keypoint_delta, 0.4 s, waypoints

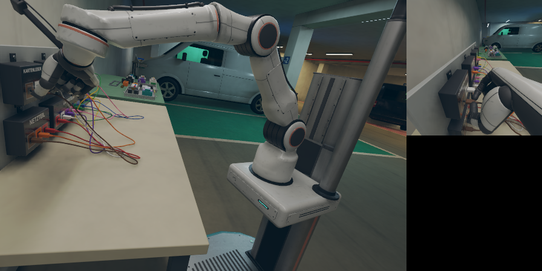R -416 161 596, -61 79 5, -9 -13 99, 0, tips 24 50 154, 26 77 158, 9 65 89, -14 61 79, -32 60 72. Base. Camera 1210, 6 31 95, 98 -18 0

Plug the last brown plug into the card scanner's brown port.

R497500500500500499500500499t503514494i503485491m500500500r500501499l500500500 B500500500
